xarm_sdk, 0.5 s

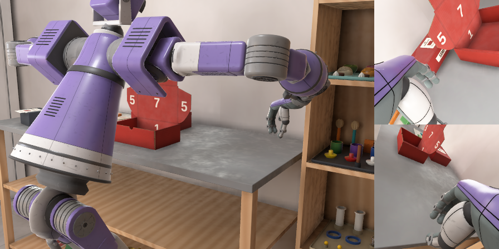R 404 -401 153, 9 15 -99, 52 84 17, 24, tips 15 27 124, 24 67 125, 6 66 125, -10 41 66. L 422 578 201, 0 0 -100, -84 54 0, 78, tips 15 0 124, 24 -93 126, 6 -93 125, -10 -41 66. Base. Camera -731 -860 433, 79 57 -21, 58 -81 1
right.set_servo_cartesian([404.1, -401.4, 153.0, 170.3, -0.3, 148.1])
right.set_gripper_position(212)
right.move_thumb(14.7, 27.5, 124.3)
right.move_index(23.6, 66.7, 125.2)
right.move_middle(6.4, 66.2, 125.1)
right.move_ring(-10.3, 40.7, 65.8)
left.set_servo_cartesian([422.2, 578.2, 201.2, 179.9, 0.1, -123.0])
left.set_gripper_position(690)
left.move_thumb(15.0, -0.3, 124.3)
left.move_index(23.9, -93.2, 125.5)
left.move_middle(6.4, -93.5, 125.3)
left.move_ring(-10.2, -40.5, 66.2)
base.move(0.0, 0.0, 0.0)

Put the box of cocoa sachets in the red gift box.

right.set_servo_cartesian([404.0, -401.1, 153.0, 170.3, -0.2, 148.1])
right.set_gripper_position(207)
right.move_thumb(14.7, 27.1, 124.3)
right.move_middle(6.1, 66.1, 124.8)
right.move_ring(-10.3, 40.7, 66.4)
left.set_servo_cartesian([422.1, 578.4, 201.0, 179.9, 0.0, -123.0])
left.set_gripper_position(694)
left.move_thumb(15.0, -0.4, 124.3)
left.move_index(23.8, -92.9, 125.4)
left.move_middle(6.4, -93.6, 125.3)
left.move_ring(-10.2, -40.6, 66.2)
base.move(-8.0, 39.4, -2.4)
